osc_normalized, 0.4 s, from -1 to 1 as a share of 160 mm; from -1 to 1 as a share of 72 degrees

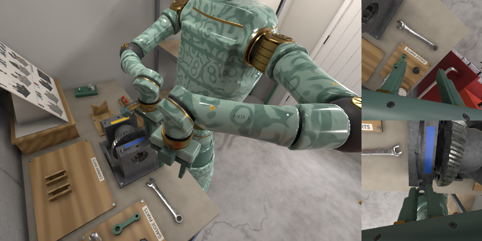R 380 82 1013, -1 1 -100, 28 -96 -1, 16. L 424 294 1083, 1 0 -100, -44 90 -1, 54. Base. Camera 588 489 1501, -48 -55 -68, -81 57 11

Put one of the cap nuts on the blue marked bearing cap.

[0.024, 0.008, -0.052, -0.004, -0.005, 0.007, 1.00, 0.000, 0.000, 0.000, 0.000, 0.000, 0.000, 0.02, 0.000, 0.000, 0.000]
